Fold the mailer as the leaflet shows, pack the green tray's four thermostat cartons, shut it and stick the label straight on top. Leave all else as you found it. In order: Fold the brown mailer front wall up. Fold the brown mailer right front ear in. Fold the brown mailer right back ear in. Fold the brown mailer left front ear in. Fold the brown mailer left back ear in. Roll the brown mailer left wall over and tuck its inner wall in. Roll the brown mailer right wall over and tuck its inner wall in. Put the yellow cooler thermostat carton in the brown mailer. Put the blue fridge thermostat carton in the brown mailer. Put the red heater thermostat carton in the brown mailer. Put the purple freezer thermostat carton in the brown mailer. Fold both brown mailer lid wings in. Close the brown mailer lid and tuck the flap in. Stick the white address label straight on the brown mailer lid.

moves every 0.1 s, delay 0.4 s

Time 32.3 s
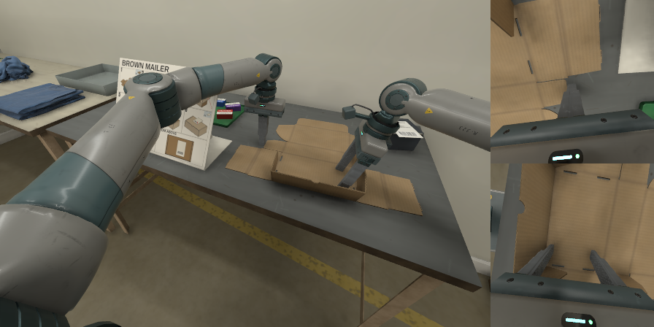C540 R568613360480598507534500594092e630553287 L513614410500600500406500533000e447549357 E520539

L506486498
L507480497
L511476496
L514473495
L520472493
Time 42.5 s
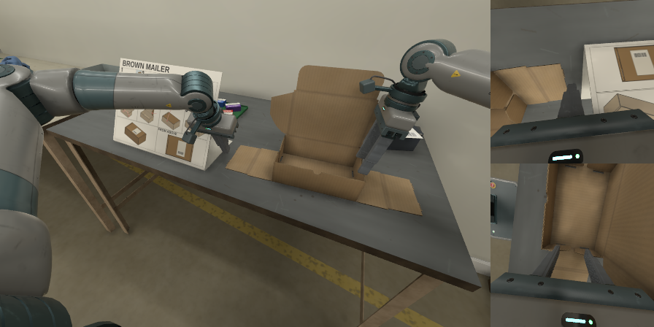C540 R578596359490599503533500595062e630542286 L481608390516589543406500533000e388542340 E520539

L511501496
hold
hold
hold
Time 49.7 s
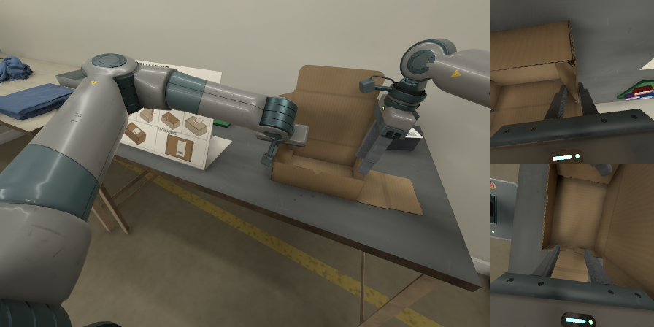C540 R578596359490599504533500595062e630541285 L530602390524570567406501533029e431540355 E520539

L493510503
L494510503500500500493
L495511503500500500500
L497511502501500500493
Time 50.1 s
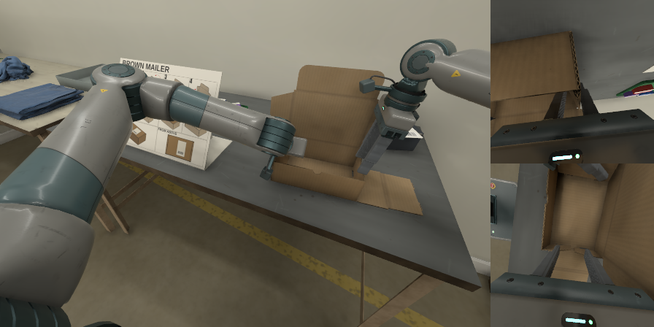C540 R578596359490599504533500595062e630541286 L530607390525563573406500533026e432545356 E520539

L497510502
L499510501501499500495
hold
L500509501500500500496
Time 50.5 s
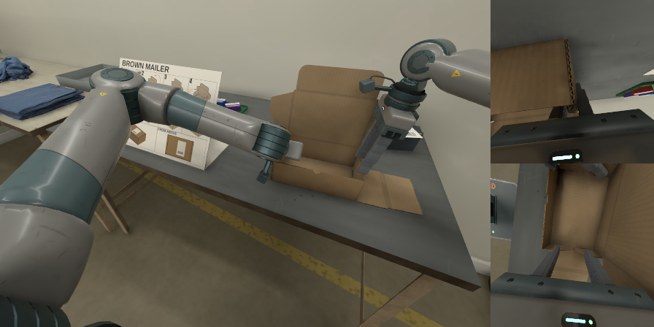C540 R578596359490599504533500595062e630541286 L529609391526562574406500534015e430547356 E520539

hold
L501508500
L501508500501500500500
L501508500501500500497
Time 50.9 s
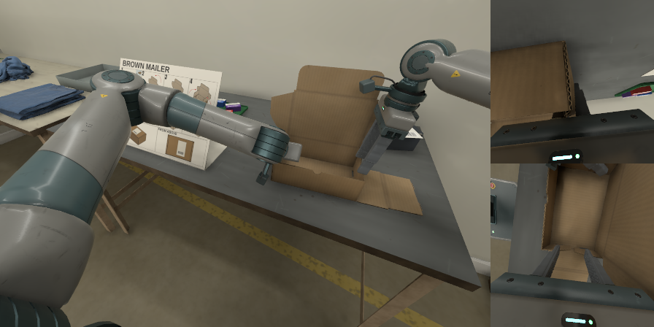C540 R578596359490599504533500595062e630542286 L528609391526562574406500533010e430548356 E520539

hold
L501508500501500500497
L501509500
R501513499 L501513501503500499500
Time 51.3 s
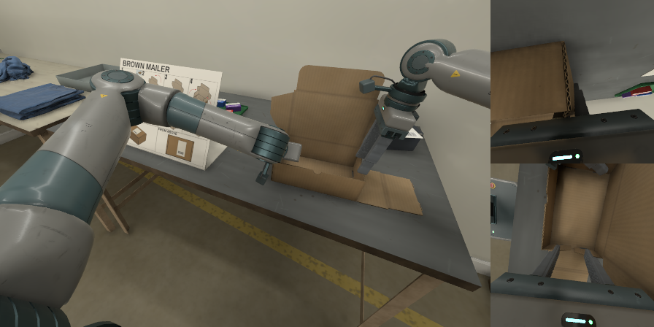C540 R578596359490599504533500595062e630542286 L528609391526562574406500533008e430548356 E520539

L501518501505500498500
L502522501507500497500
L502526501508500497508
L502529501509500497500
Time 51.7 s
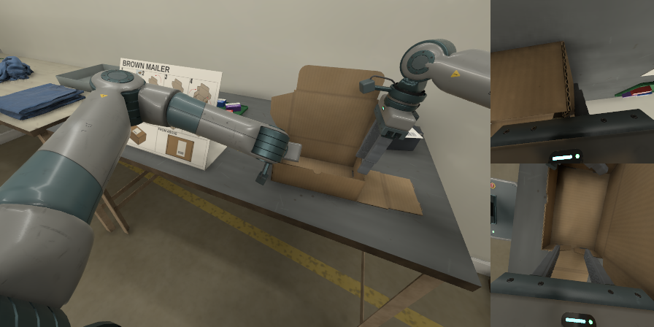C540 R578596359490599504533500595062e630542286 L528609391526562574406500533008e430548356 E520539

L502528502510500496512
L501529502510500496500
L498532502509499498500
hold
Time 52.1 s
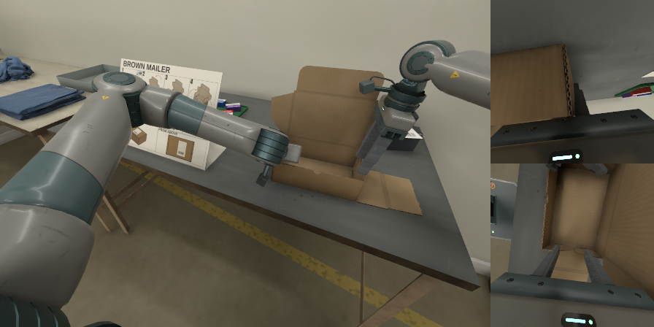C540 R578596359490599504533500595062e630542286 L528611392526561575406500533010e430549357 E520539

L496535502508497499500
hold
hold
hold
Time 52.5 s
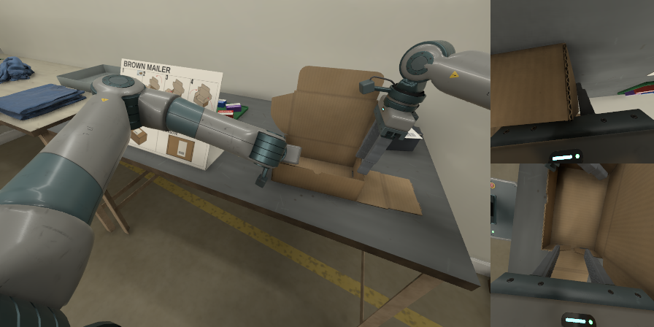C540 R578596360490599504533500595062e630542287 L530609392531558576407502536022e429551357 E520539

hold
R501499499 L494529500503495501500
R504486497499500500506 L494522500500495502486
R520479489499498500500 L494516500498495503500e508501501
R537477479501495498460 L495508501500496502500
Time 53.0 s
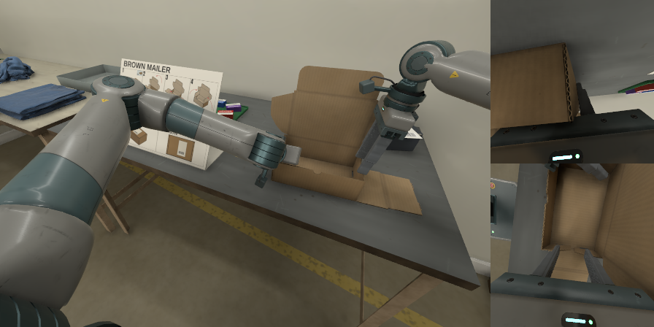C540 R578596360490599504533500595062e630542287 L531609392531556576407502537022e429551357 E520539

R544483476503485495460 L498504502
R542492479504475492460
R536499485505467489472 L499503503505498499497
R533504488505463488500
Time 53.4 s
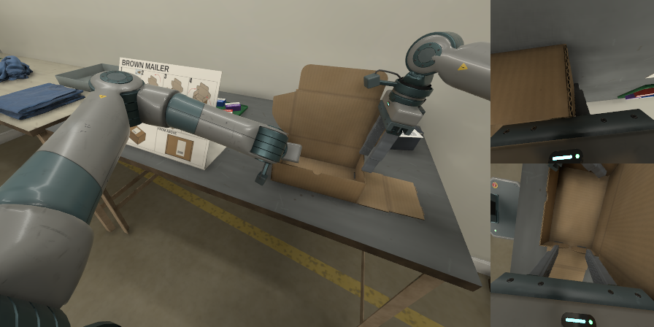C540 R581592357490599503532501595066e630540285 L529610390528564572406501535010e429548356 E520539

R533506489506462488500 L499503503504498499500
R533507489506463488500e517504479
R532509490506463488500e518504476
R531510491506463487500 L499503502
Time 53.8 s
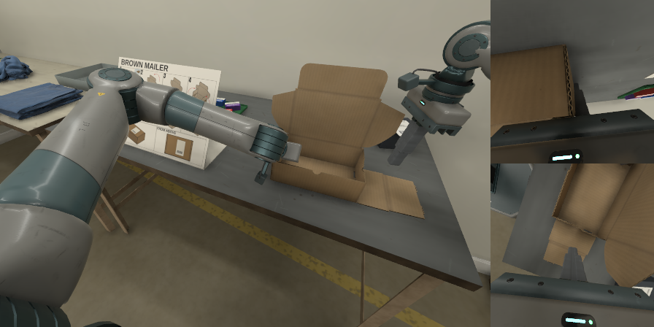C540 R594589351497600506505494600000e637538276 L528610390527563572406500535009e429547355 E520539

R530512492506462487500
R530513493506462487500
R528515493506462488500
R526517493506463488500
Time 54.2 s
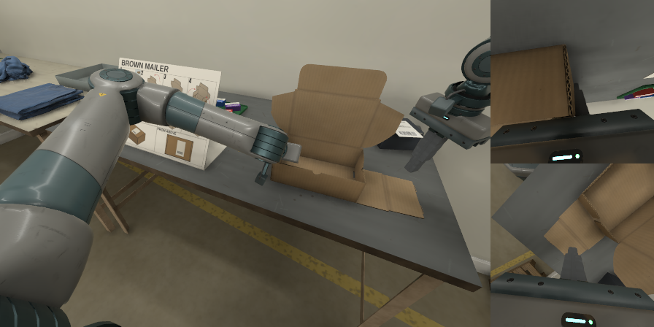C540 R605592348506599514463490592000e643540268 L528611390527563573406500535009e429547356 E520539

R523520494506463488500
R520523496505465488500
R515526497504473491500
R510528498503483494500
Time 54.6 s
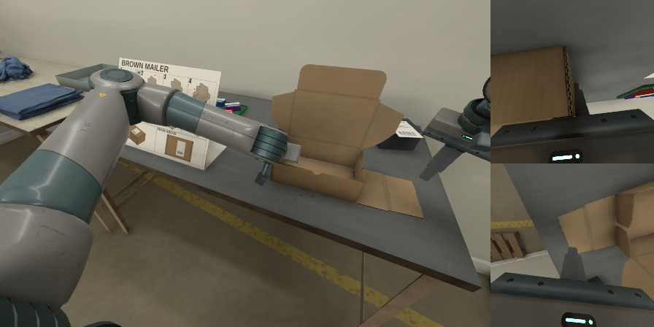C540 R614596345512596524427492568000e649543259 L528611390527563573406500534009e429547356 E520539

R504529499
R499527500
R496522501500499500500
R495515501
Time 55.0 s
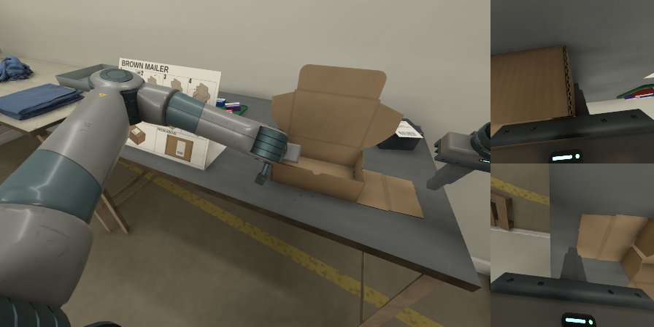C540 R620604344512593534407499538000e655549249 L528611390527563573406500534009e429547356 E520539

R491508502e497501508
R488503503
R488503503
R491503503
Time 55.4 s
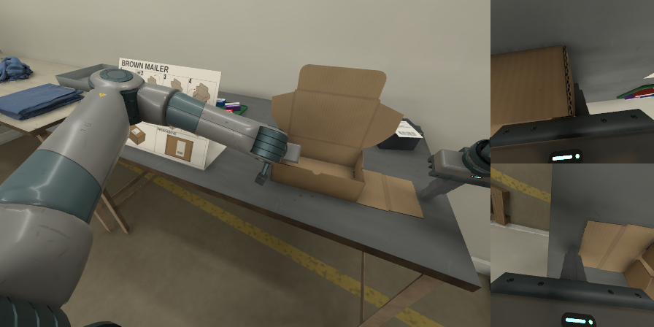C540 R621612344512593536406500533000e656554247 L528611390527563573406500534009e429547356 E520539

hold
hold
R493499498500501501500
R492495494500502501500
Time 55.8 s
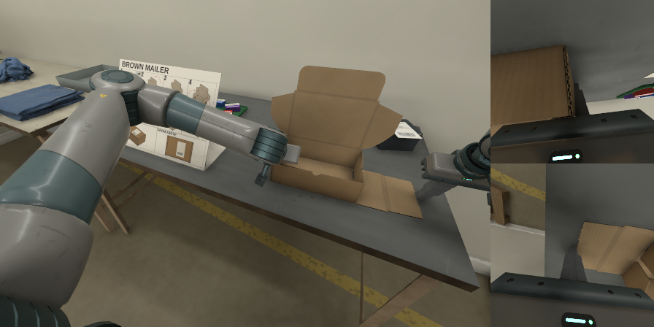C540 R619614345513593536406500533000e655554249 L528611390527563573406500534009e429548356 E520539

R492488494
R491481496
R489474500
R487473502
R483473504501499505500
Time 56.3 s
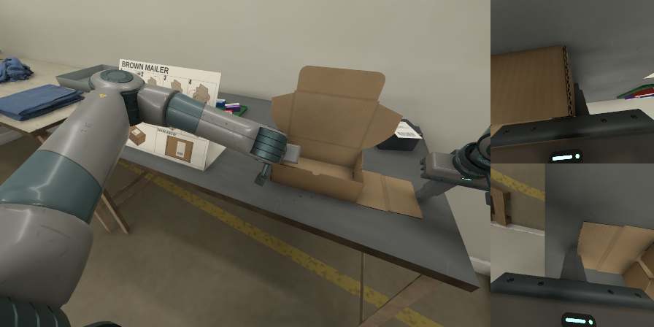C540 R618614344514593535406501535000e655554250 L528612390527563572406500535009e428548356 E520539

R479476506503499509500
R471483509504499513500
R462491512505499515500
R453499515505499515500e495505512
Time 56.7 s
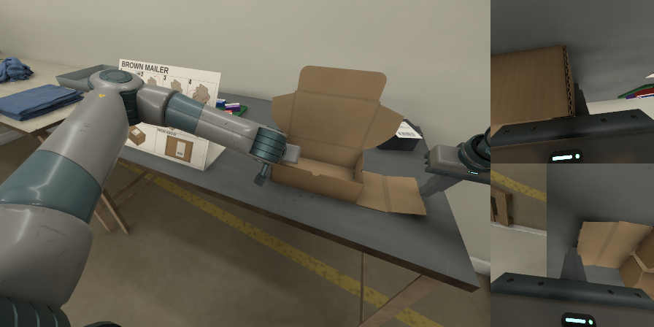C540 R617607344514593535407501536000e654551250 L528611390528563572407500536009e428548356 E520539

R451508518505500513500e493508517
R468515518505501506500e494509515
R487523516505501497500e495514514
R507530516505501488500e494514515
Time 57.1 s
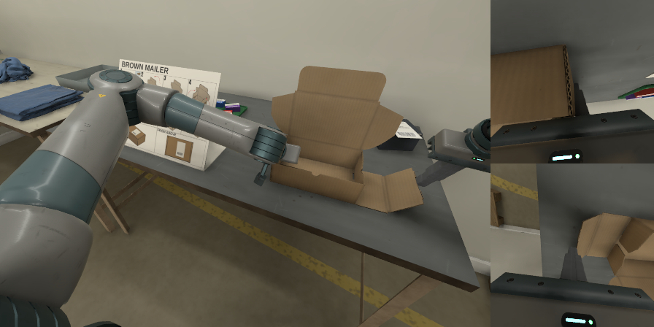C540 R611600346505592539407490535000e654550251 L528612390528563572407500536009e428548356 E520539

R518530515504501482500e493510516
R517526512503501482500
R510519508502500485500
R500511506501500491500
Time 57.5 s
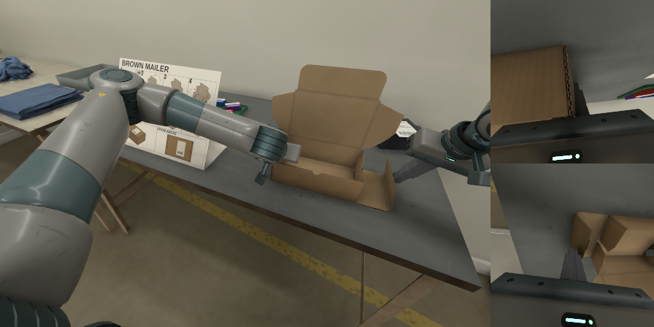C540 R599603351497590543408480535000e652551255 L528611390527564572406500535009e429547356 E520539

R494504505500500495500
R493503504
hold
hold
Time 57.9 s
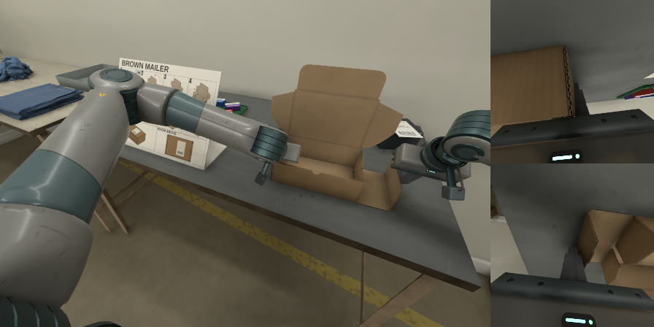C540 R604612356515587547406497535000e650554260 L528611390527563573406500535009e429547356 E520539

hold
R495498502
R495492502
R494485503
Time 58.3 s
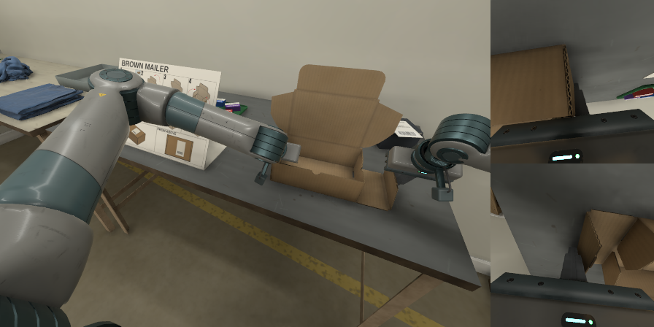C540 R604612356518587547406500535000e649553263 L528611391527563573406500534009e429547356 E520539

R492477503
R488472503
R484469504501500502500
R480469506504499509500
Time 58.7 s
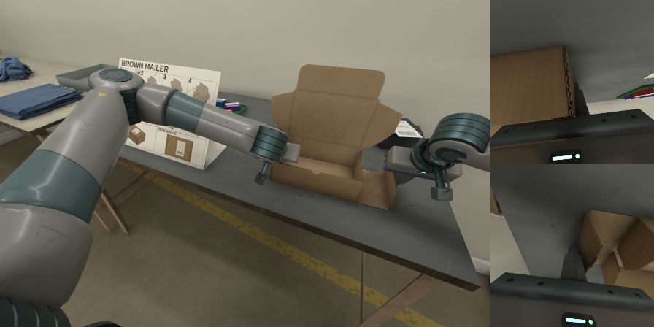C540 R603612356518587546406501535000e648553263 L528611390526563573406500534009e429547356 E520539

R478472507507499517510
R482480507510500522508
R485489507512500524509
R491494506513501523500
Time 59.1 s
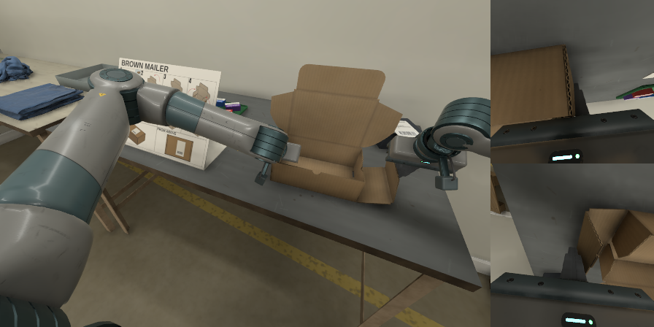C540 R602605357518587546407501536000e647549264 L528611390526563573406500534009e429547356 E520539

R494493506515501523511
R493489511518503526500
R489487517522505528523
R483487522522507526500e507531481
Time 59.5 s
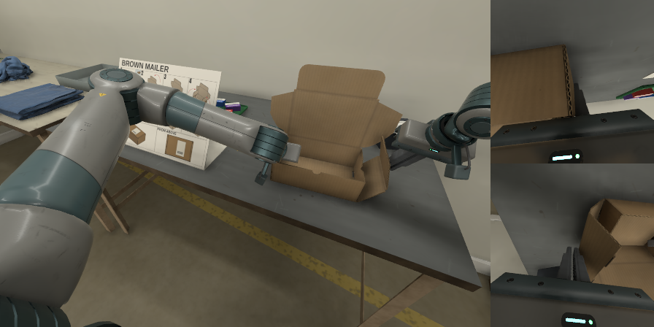C540 R597597359502584554408480535015e650551259 L528611390526563573406500534009e429547356 E520539

R477490523519507520515
R472493520513505511500
R469498516506503503496
R473503511500501493500
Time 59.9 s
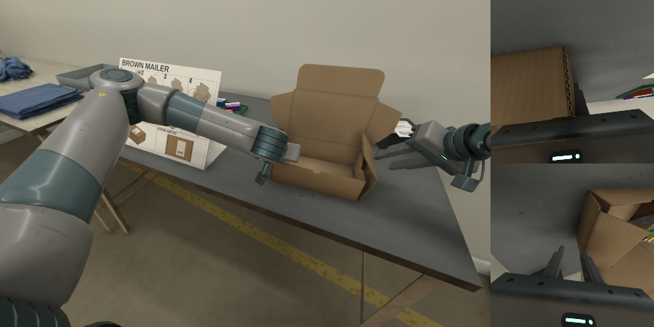C540 R594595363482571568419450531049e656560249 L528611390526563573406500534009e429547356 E520539

R478507508495500485488
R486511505490500474500
R492512502487500467487
R498513500486500464500
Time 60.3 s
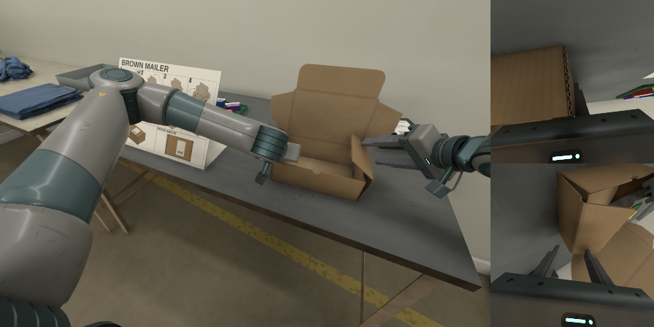C540 R586592369476555580431432526060e655567250 L528610390526563573406500534009e429547356 E520539

R498512499487500467500
R500510499490500477500
R501507499
hold
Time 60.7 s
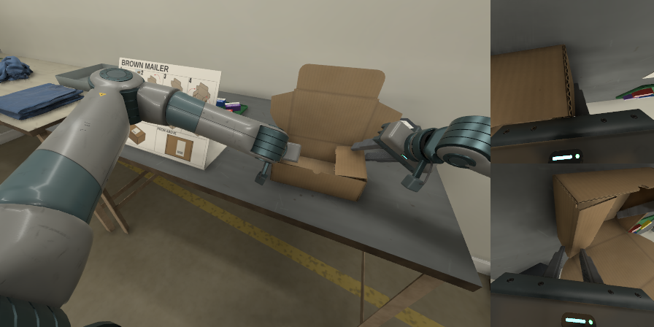C540 R581595371490565576418452531036e649562263 L528610390526563573406500534009e429547356 E520539

hold
hold
hold
R501504500499500495500
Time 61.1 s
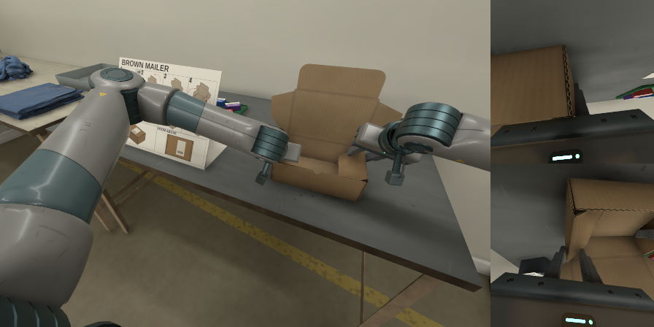C540 R581598371511573568408481534035e641554274 L528610390526563573406500534009e430547355 E520539

R502507501498499490497
R502510502498499486500
R502511502498499486497
R502515501501500489500
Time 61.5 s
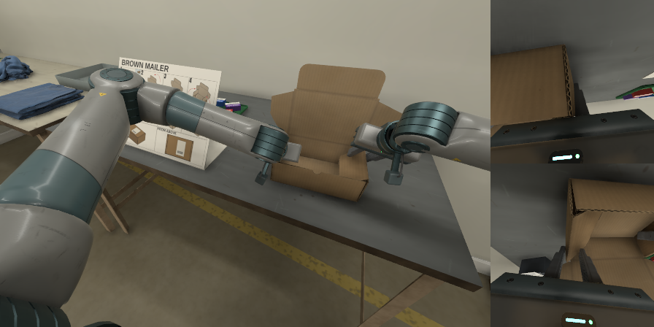C540 R581598371512573567408483535035e641554275 L528610390526563573406500534009e429547356 E520539

R501517501504500492500
R501519500507500495500
R500518500508500496500
R503514498506500497500
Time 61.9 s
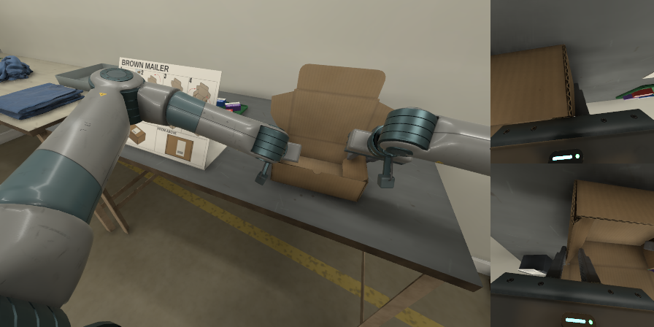C540 R581601372521572566406496534031e638553278 L528610390526563573406500534009e429547356 E520539

R505510497504500498493
R508508497e503504496
R509508497501500499493e504502495
R508509498501501499493
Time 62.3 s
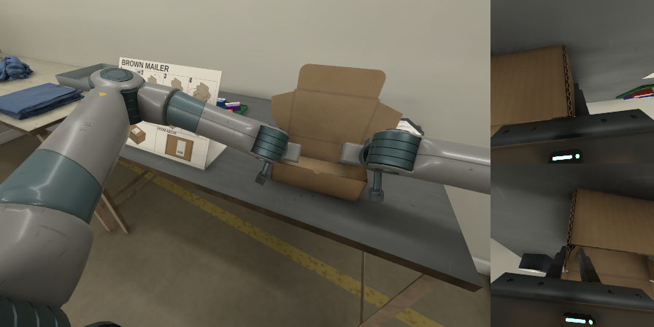C540 R581606372525565572406499533031e637557280 L528610390526563573406500534009e430547356 E520539

R506510499501501499493
R504510499501501499493
R503510500501500499494
R503510500501500500495
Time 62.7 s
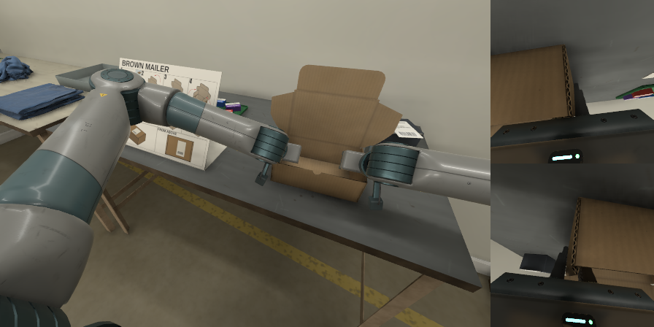C540 R583609372525562574406499533019e638559279 L528611390526563573406500534009e430547356 E520539

R502509500501499500500
R501509500501499500496
hold
hold
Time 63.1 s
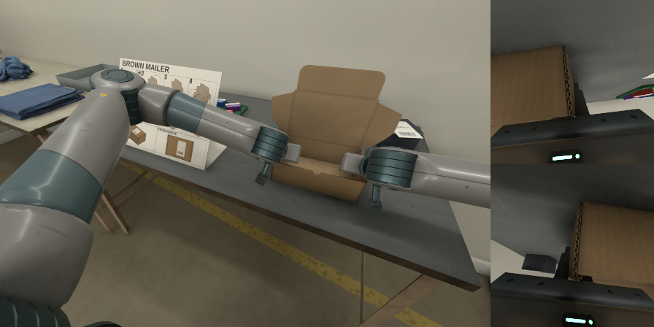C540 R584609372527562574406500535011e638560279 L528611391526563573406500534009e430547356 E520539

R501514501504499499500
R501519501506499499500
R501523502507499498500
R501527502508499497500
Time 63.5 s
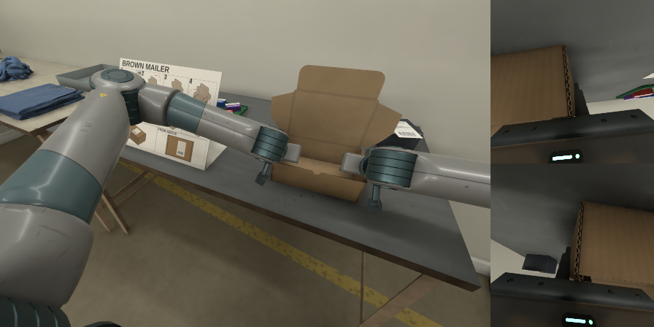C540 R584609372527562574406500535009e638560279 L528611391526563573406500534009e430548356 E520539

R501530502509499497500
R501531502510499497512
R502531502
R502534501509499498500 L502504501503500499513
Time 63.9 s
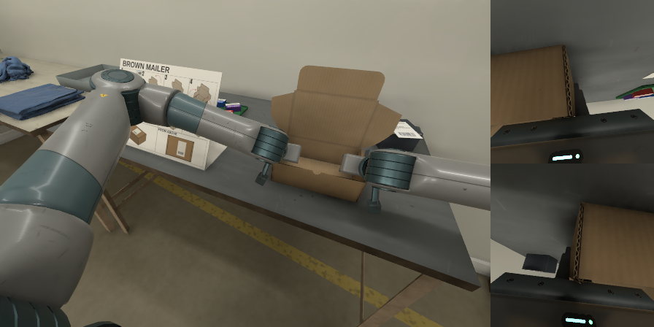C540 R584610372528561575406500535009e638561279 L528611391526563573406500534009e430548356 E520539

L503504501
R502538498 L504505500
R503539497505501498500
hold
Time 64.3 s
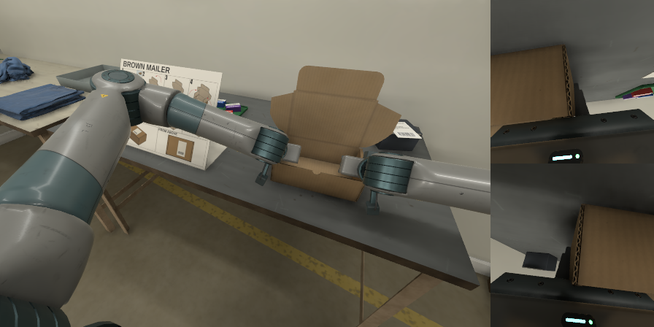C540 R584609374528557577406500534010e638562280 L528611392526563574406500533009e430548357 E520539

hold
hold
hold
hold
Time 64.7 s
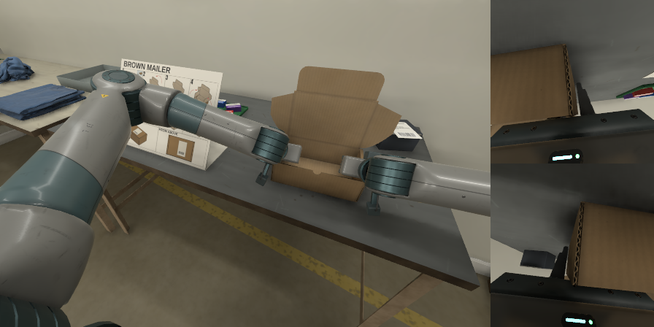C540 R584609374526555579405499532022e639563279 L529611391527563573406500534022e431548357 E520539

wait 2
R505524495497503500504 L501500501501499500504
R504507494491503502500 L501495501500499501500
R504492495492503502500 L501484501
R503471499 L500471501
R500448498 L498452496501499500500
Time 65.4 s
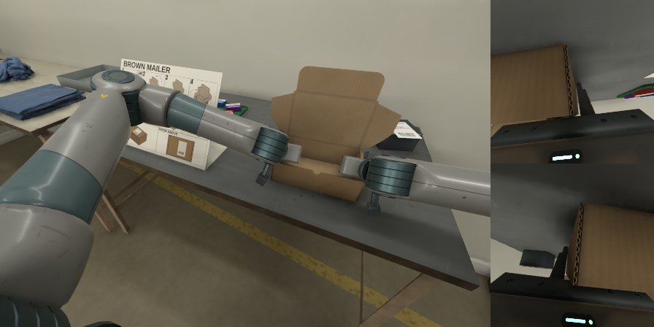C540 R584609374526555579405499531023e639563279 L529611391527562573406501535022e430548357 E520539

R498434492504501500518 L494437492500499500540
R501433486500508508500 L478436486495500502500
R506440480497516516500 L459443481490501504500
R510447476494522523500 L438460476485501506500
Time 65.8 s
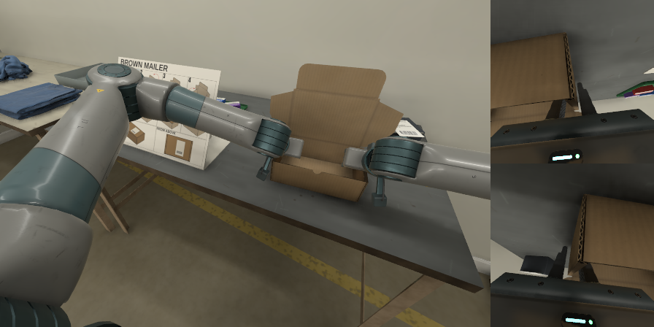C540 R584606371526565571406500534026e638557277 L529606390526563573406500534026e429545354 E520539

R510451475493525527500 L424475473482501507500
R511452477493527528500 L417489473481502508500e426492472
R511453479493527529500 L413497475480502508500e426500469
R513453483492527528500 L412500480480502508500e429506467
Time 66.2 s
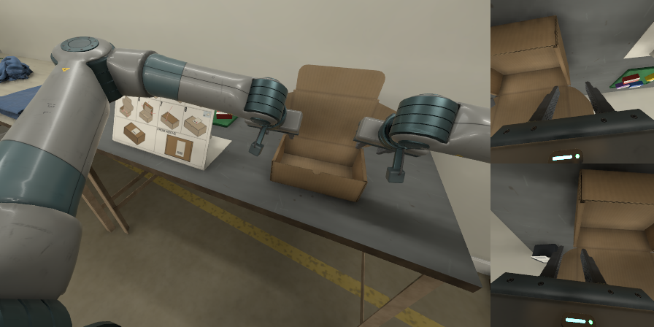C540 R585586367526568569410491543044e638547276 L521586386525568569406499534066e423533351 E520539

R516452488492527528500 L411500485480501508500e433511466
R519454496492527528500 L411498493480501508500e441512466
R521456505493527528500 L411495500480501508500
R522460514493527529500 L411493506480502509500
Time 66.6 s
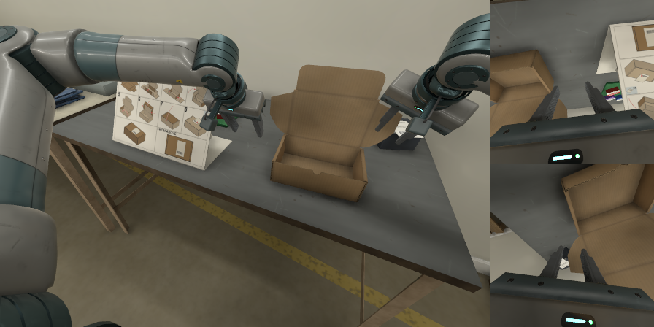C540 R589571360522580556433471568044e639539273 L495582378520582553407499536066e400528343 E520539

R522461521493527529500 L412492509480502509500
R521463526493527528500 L411493508480502509500
R520463529493527528500 L410495506480501508500e479509483
R517465531494527527500 L410498502482501508500e480509483
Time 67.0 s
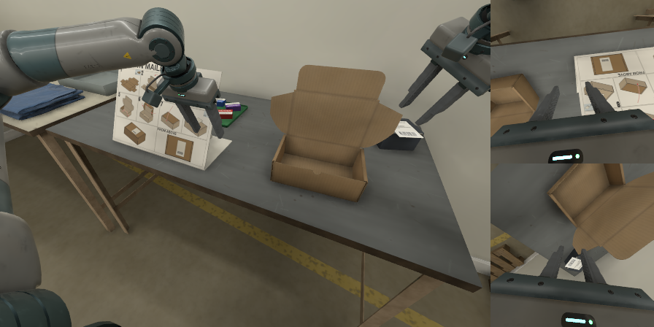C540 R595556360509590543467462587044e639533272 L467581376513593534407499538066e380531331 E520539

R516467533494526526500 L413501500484501507500e482509484
R514477534496520519500 L427505498489501506500
R513486532 L443508499
R509494523 L465507499
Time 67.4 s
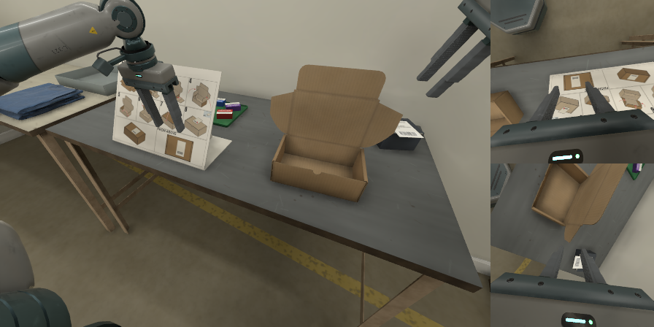C540 R601544368491594534507466594044e633528277 L439579378506599512408500540066e369536323 E520539

hold
hold
hold
R502500499 L500500499
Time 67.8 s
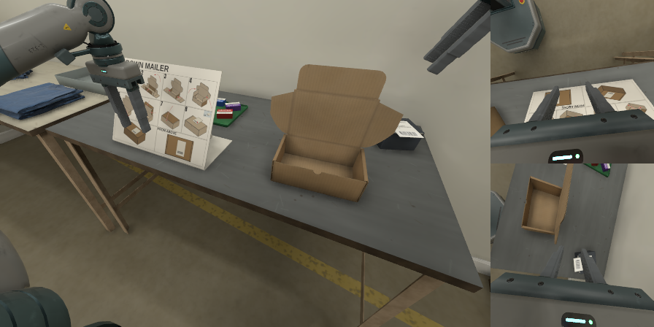C540 R605537379478592532532476591044e622522285 L417580378501600500409501541066e363539317 E520539

R501500499500500500500
hold
hold
hold
